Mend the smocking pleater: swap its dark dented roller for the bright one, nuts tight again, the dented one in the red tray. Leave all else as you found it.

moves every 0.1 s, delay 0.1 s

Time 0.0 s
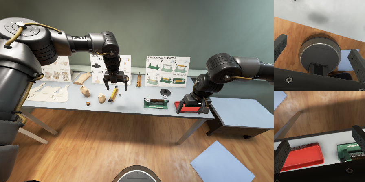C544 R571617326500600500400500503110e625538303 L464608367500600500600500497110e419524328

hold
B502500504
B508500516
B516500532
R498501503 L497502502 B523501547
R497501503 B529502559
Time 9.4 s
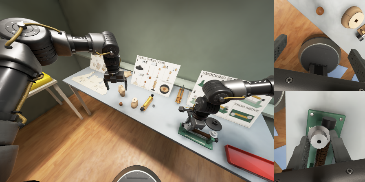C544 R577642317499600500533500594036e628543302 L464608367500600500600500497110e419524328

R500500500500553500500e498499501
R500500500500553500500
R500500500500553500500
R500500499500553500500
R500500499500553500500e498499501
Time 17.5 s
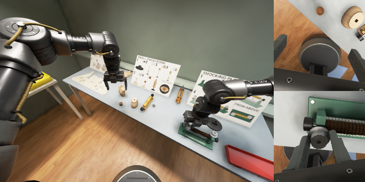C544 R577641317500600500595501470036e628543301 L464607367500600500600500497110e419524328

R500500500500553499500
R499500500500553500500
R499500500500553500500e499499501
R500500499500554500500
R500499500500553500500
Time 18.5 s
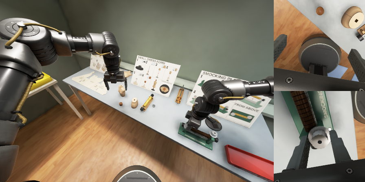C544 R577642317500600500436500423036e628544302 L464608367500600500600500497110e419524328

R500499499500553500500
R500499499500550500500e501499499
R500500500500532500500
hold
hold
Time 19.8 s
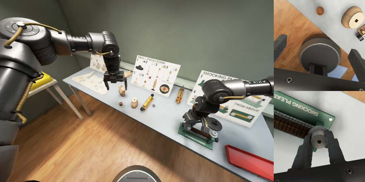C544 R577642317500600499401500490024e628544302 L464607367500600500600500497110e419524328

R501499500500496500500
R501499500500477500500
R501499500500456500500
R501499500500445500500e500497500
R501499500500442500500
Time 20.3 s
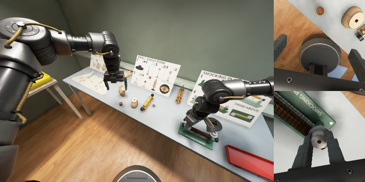C544 R577642317500600500414500449024e628544302 L464607367500600500600500497110e419524328

R501499500500442500500
R501499500500442500500e500498500
R501499500500443500500
R501499500500443500500
R501499500500443500500e501498499
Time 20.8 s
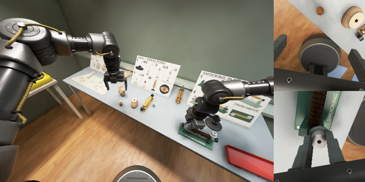C544 R577642317500600500501500400024e628544302 L464608367500600500600500497110e419524328

R501499500500443500500
R501499500500442500500e501497499
R501499500500443500500
R501499500500442500500
R501499500500442500500e500498499
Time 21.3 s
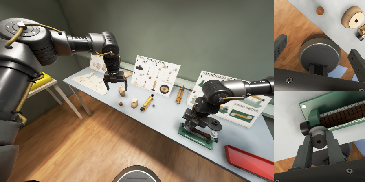C544 R577642317500600500592500460024e628543302 L464608367500600500600500497110e419524328

R501499500500443500500
R501499500500443500500
R501499500500443500500e499498500
R501499500500443500500
R500499500500442500500
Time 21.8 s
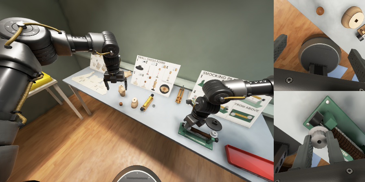C544 R577642317500600500586500551024e628543302 L464607367500600500600500497110e419524328

R500499500500443500500e500499500
R500499500500443500500
R500499500500443500500e500497500
R500499500500443500500
R500499500500443500500
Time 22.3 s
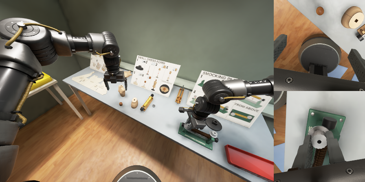C544 R577642317499600500499500600024e628542302 L464608367500600500600500497110e419524328

R500499500500443500500e500497500
R500499500500447500500
R500499500500466500500
R500499500500487500500
hold
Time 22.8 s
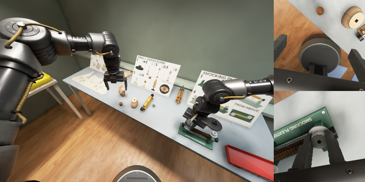C544 R577641317500600500426500567024e627542302 L464608367500600500600500497110e419524328

hold
R500499500500501500512
hold
R500499500500500500500
hold
R500500499500504500500
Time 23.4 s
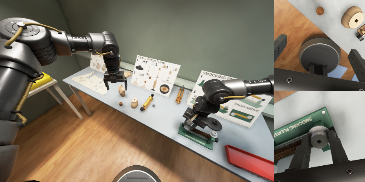C544 R577641317500600500426500567036e627542302 L464608367500600500600500497110e419524328

R500500499500522500500
R500500500500541500500e500499500
R500500500500551500500
R500500500500553500500
R500500500500553500500e499500500
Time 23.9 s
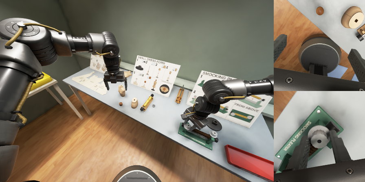C544 R577642317500600500477500597036e628542302 L464608367500600500600500497110e419524328

R500500500500553500500
R500500500500553500500
R500500500500553500500
R500500500500553500500e498499501
R500500499500553500500
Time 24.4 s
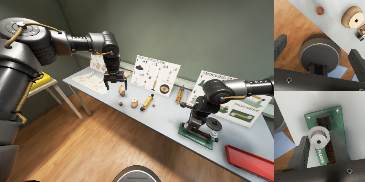C544 R577641317499600500568500573036e628542302 L464607367500600500600500497110e419524328

R500499499500554500500
R500500500500554500500
R500500500500553500500e498499501
R500500500500553500500
R500499500500553500500
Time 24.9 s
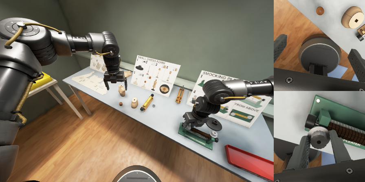C544 R577641317500600500600500494036e628542302 L464607367500600500600500497110e419524328

R500500500500554500500
R500500500500553500500e497499502
R500500500500553500500
R500500500500553500500
R500500499499553500500
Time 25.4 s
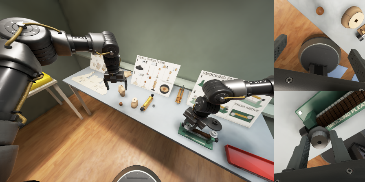C544 R577641317500600501551501414036e628543302 L464608367500600500600500497110e419524328

R500500499499553500500e499498501
R500500500500554500500
R500499500500554500500
R500500500500553500500
R500500500500553500500e500499500
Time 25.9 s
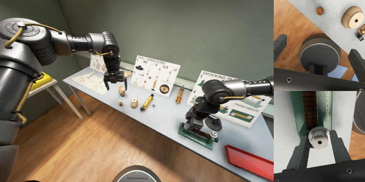C544 R577642317500600500456500410036e628543302 L464608367500600500600500497110e419524328

R500500500500554500500
R499499500500553500500
R499500499500549500500
R500500500500532500500
hold
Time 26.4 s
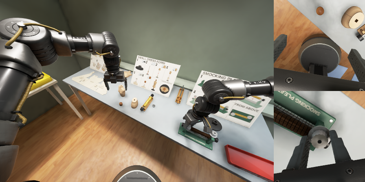C544 R577642317500600500401500485036e628544302 L464608367500600500600500497110e419524328

hold
R500500499500500500464
hold
hold
hold
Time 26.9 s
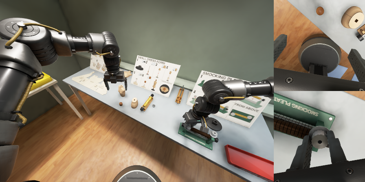C544 R577642317500600500400500495025e628544302 L464608367500600500600500497110e419524328

R501500500500496500500
R501500500500478500500e497496501
R501500500500458500500
R501500500500447500500
R501500500500446500500
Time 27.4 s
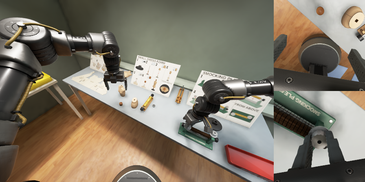C543 R577641317500600500406500465024e628543302 L464607367500600500600500497110e419524328

R501500500500446500500e498497501
R501500500500446499500
R501500500500446500500
R501500500500446500500
R501500500500446500500e498497501
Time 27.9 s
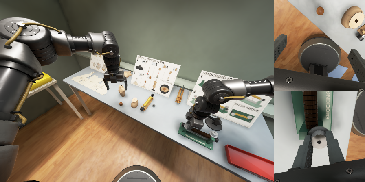C544 R577641317500600500478500402024e628543302 L464607367500600500600500497110e419524328

R501500500500446500500
R501500500500446500500
R501500500500445500500
R501500500501446500500e499498500
R501500500501446500500
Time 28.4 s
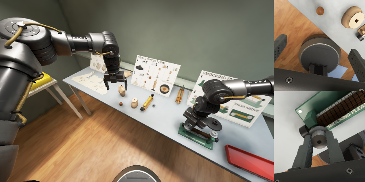C544 R577641317500600500577500436024e628543302 L464608367500600500600500497110e419524328

R501500500500446500500
R501500500500447500500
R501500500500446500500e499498500
R501500500500446500500
R501500500500446500500
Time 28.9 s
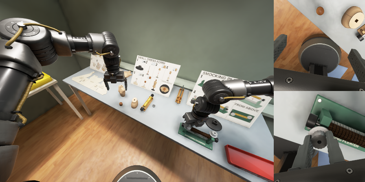C543 R577641317500600500598500519024e628542302 L464608367500600500600500497110e419524328

R501500500500446500500e500498500
R501500500500446500500
R501500500500447500500
R501500500500446500500
R501500500500446500500e500497500
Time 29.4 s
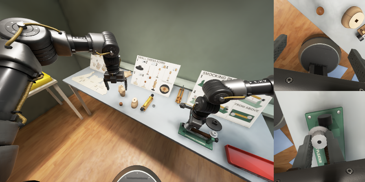C544 R577641317500600500538500592024e628542302 L464608367500600500600500497110e419524328

R501500500500446500500
R501500500500446500500
R501500500500446500500e499498500
R501500500500450500500
R501500500500468500500
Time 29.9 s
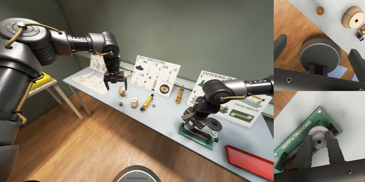C543 R577641317500600500444500583024e627541302 L464608367500600500600500497110e419524328

R501500500500488500500
hold
hold
R501500500500501500512
hold
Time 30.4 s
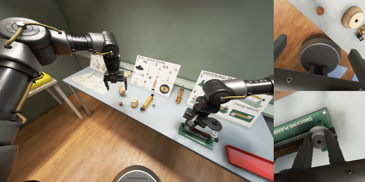C544 R577641317500600500422500563024e627541302 L464607367500600500600500497110e419524328

hold
hold
R499499500500504500500
R499499500500522500500
R499500500500541500500
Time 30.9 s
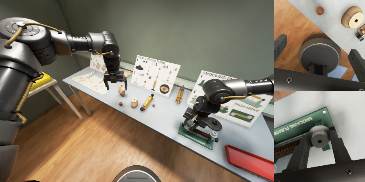C544 R577641317500600500426500568036e627541302 L464607367500600500600500497110e419524328

R500500500500551500500e500499500
R500500500500553500500
R500500500500553500500
R500500499500553500500e500500500
R500500500500553500500
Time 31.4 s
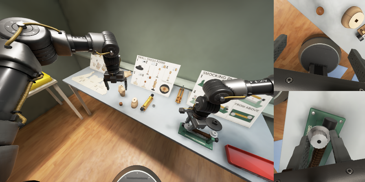C544 R577641317500600500511500599036e628542302 L464607367500600500600500497110e419524328

R500499500500554500500
R500500500500553500500
R500500500500553500500e500499500
R500500500500553500500
R500499500500553500500
